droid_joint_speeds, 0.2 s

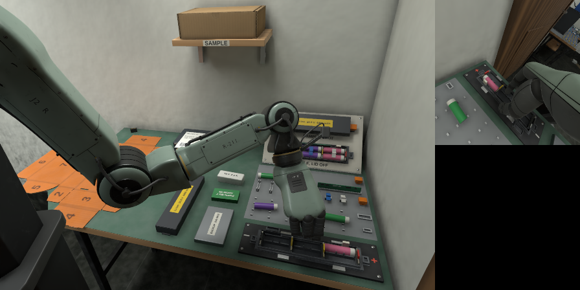R joints 76 17 89 -32 -103 102, 103 -539 67, 13 -19 -97, -99 3 -14, 15, tips 20 32 149, 20 81 150, 8 52 88, -14 49 80. Torso joints 711. Base. Camera -344 -315 578, 86 -4 -51, -9 -99 -6

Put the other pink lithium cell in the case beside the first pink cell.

[-0.23, -0.66, 0.85, 0.06, 0.42, -0.93, 0.87, 0.000, 0.000, 0.000, 0.000, 0.000, 0.000, 0.000, 0.004, 0.007, 0.000, 0.000, 0.000, 0.000, 0.000, 0.000, 0.00]
